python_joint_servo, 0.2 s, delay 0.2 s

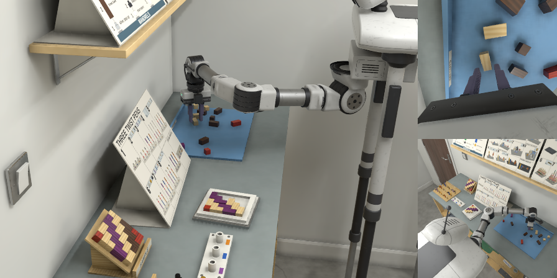R joints -30 94 89 85 86 92 6, 800 -130 900, -1 1 -100, -88 -48 0, 31. Torso joints 606. Base. Camera 394 1886 1780, 16 -89 -43, -98 -18 1
arm.servo_j([-0.517, 1.637, 1.547, 1.490, 1.506, 1.608, 0.098])
arm.gripper.move(0.031)
torso.move(0.606)
base.move(0.000, 0.000, 0.000)

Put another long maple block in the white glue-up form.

arm.servo_j([-0.518, 1.629, 1.556, 1.493, 1.514, 1.598, 0.096])
